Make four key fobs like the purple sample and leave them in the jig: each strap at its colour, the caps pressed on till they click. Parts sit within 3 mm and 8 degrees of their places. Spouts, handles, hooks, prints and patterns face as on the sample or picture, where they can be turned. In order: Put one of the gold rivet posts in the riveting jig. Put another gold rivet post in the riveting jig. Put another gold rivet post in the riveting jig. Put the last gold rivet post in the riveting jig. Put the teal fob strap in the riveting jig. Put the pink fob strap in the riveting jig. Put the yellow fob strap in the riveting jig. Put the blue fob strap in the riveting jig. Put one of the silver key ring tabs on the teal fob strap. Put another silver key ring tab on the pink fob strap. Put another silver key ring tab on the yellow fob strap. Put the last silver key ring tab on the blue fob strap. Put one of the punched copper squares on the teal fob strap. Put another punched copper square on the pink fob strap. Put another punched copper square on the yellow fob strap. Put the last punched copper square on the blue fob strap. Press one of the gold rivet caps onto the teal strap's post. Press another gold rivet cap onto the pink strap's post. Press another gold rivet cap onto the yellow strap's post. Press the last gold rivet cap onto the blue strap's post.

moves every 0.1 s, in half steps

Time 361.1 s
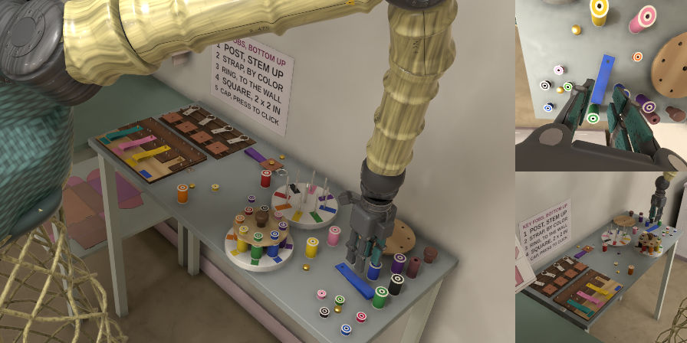C535 R575705469504600503585495552033e551539421

R498510503e505508511
Re502502504
hold
hold
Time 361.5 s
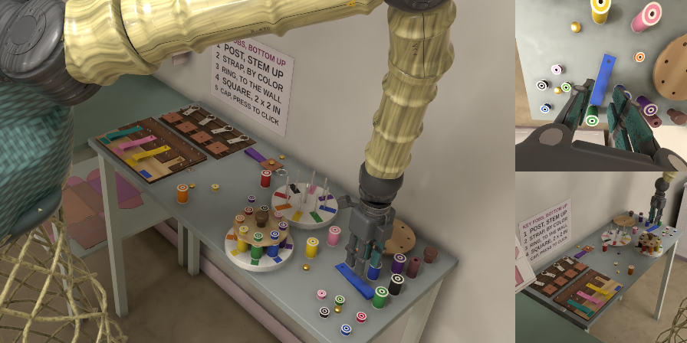C535 R575707470505600503584495553033e552540423

hold
hold
hold
R500498500
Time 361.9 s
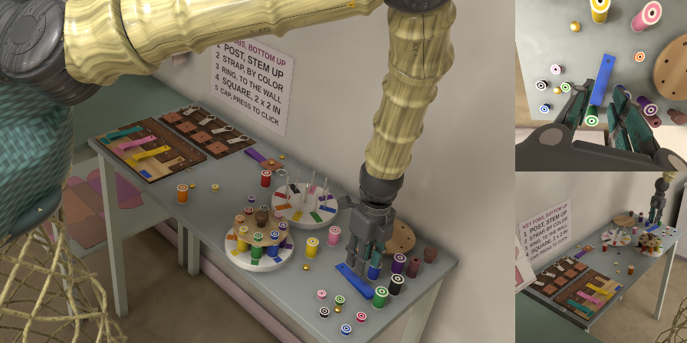C535 R575707469505600503585495553033e552540422

hold
R497498500
hold
hold
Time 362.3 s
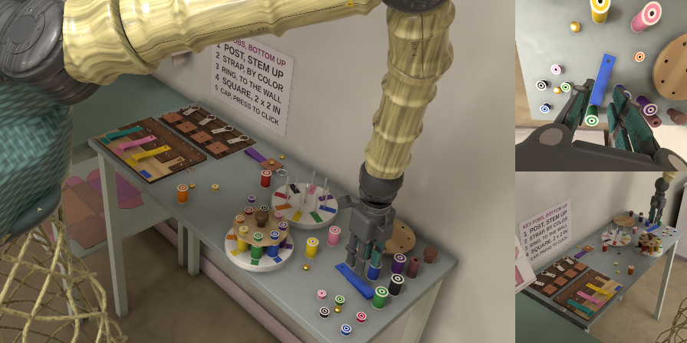C535 R575707469505600503585494553033e552540422

hold
hold
hold
hold
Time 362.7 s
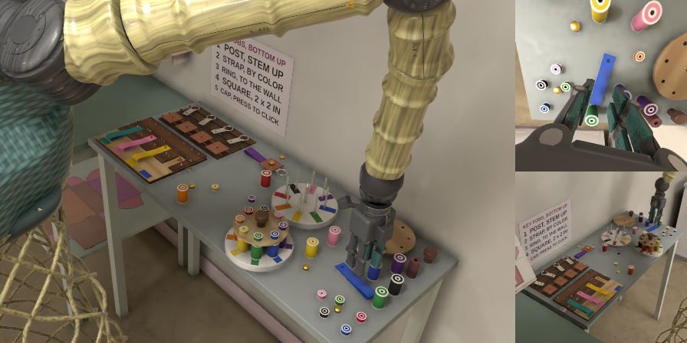C535 R575707469505600503585495553033e552540422

hold
R497498500
R496496502
hold
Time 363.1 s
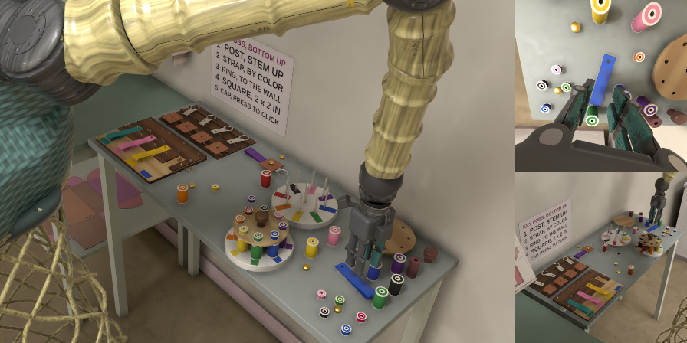C535 R575707470505600503585494553033e552540422

hold
hold
hold
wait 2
R502508501
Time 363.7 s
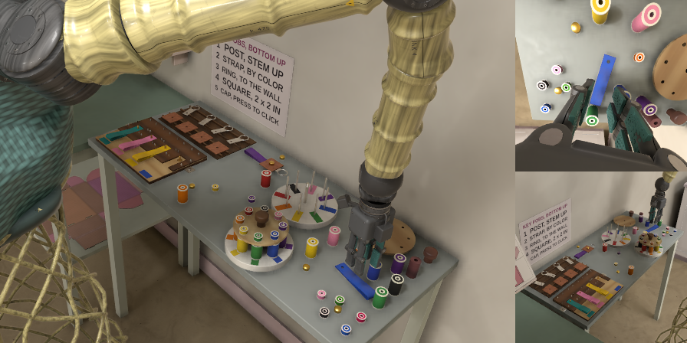C535 R575707470505600503585494553033e552540422

R504518501
R503534500
R501546498e514534525
R500548497e514538528
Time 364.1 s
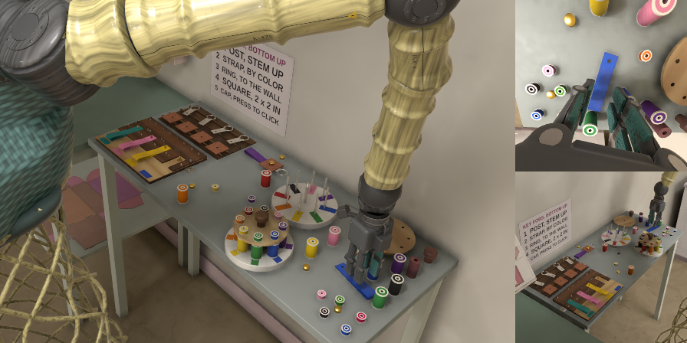C535 R576715469504600503585495553033e554545425

R498544499e513532527
R497532500e509526521
R499520502e505516514
Re503508507
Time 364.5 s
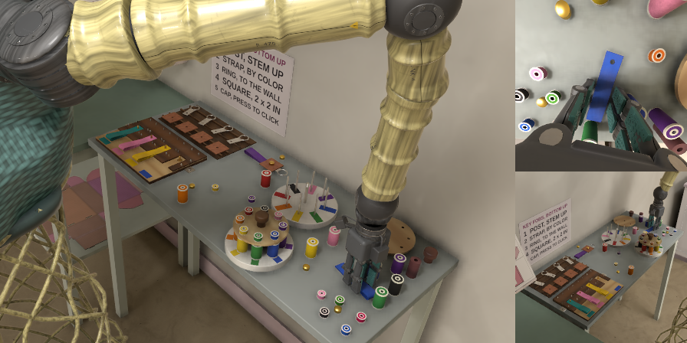C535 R576722469504600503585495553033e556551430

hold
hold
R498500499500500500492
hold
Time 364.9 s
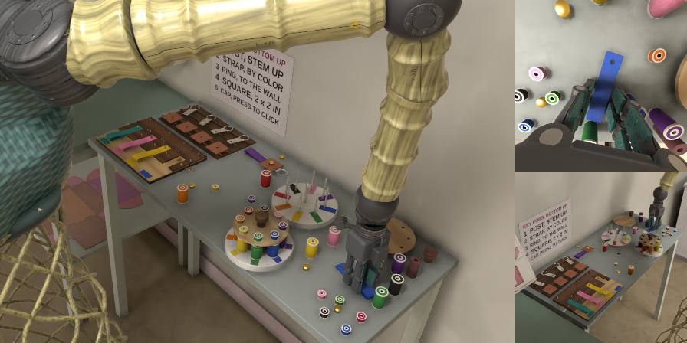C535 R576722469504600503585495553027e557551430

hold
R499498502
hold
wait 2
R497488500
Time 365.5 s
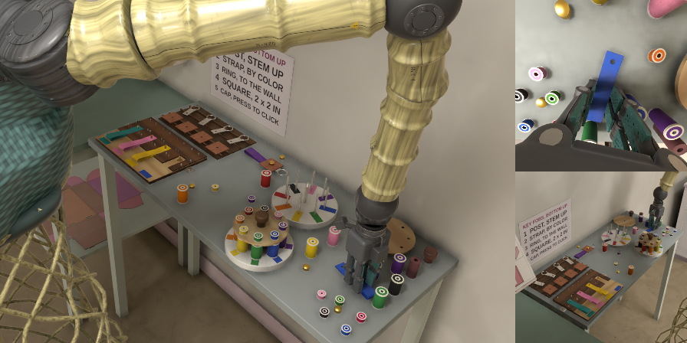C535 R576722469504600503585495553026e557551430

R497476500500502500500
R496454502500506500500
R491436506500512500500
R478416521500518500500e475426504
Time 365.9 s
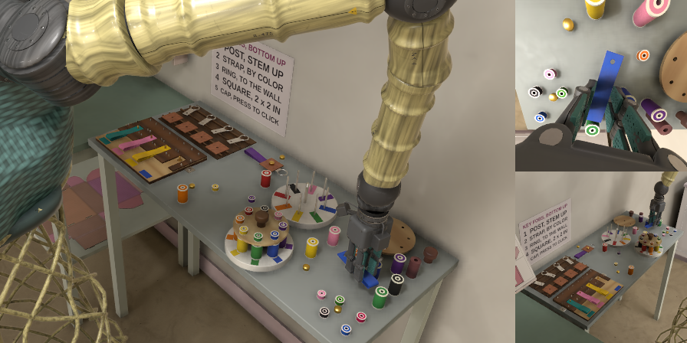C535 R574711470505600503588494548026e554544426

R460408535500524500500e468412526
R438414551497528500500
R419428564497532500500
R409444575498530499500
